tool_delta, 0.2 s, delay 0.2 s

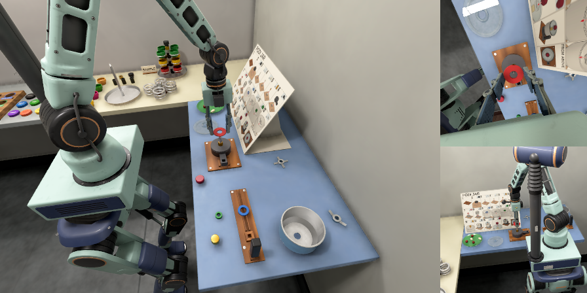R -28 506 612, 0 100 0, 99 0 14, 50. Base. Camera 1435, -4 70 71, 100 5 0

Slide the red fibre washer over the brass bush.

R499500524500500500496 B500500500
